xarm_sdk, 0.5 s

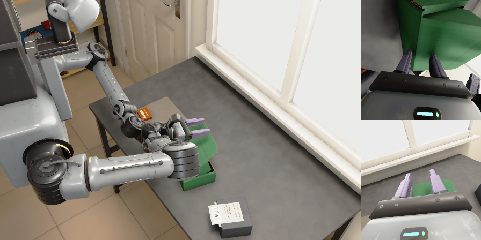R 568 1 1004, 98 0 -19, 0 -100 0, 46. L 450 16 863, 64 -42 -64, 71 0 71, 46. Base. Camera 169 -895 2111, 22 64 -74, 94 -34 -1
right.set_servo_cartesian([568.3, 0.6, 1003.5, 179.6, -79.2, 0.2])
right.set_gripper_position(415)
left.set_servo_cartesian([450.1, 16.2, 862.6, 132.1, 17.3, 71.9])
left.set_gripper_position(417)
base.move(0.0, 0.0, 0.0)

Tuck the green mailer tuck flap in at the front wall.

right.set_servo_cartesian([606.6, 0.8, 968.6, 179.4, -68.2, 0.7])
left.set_servo_cartesian([450.5, 15.8, 862.1, 132.2, 17.3, 71.9])
base.move(0.0, 0.1, 0.0)
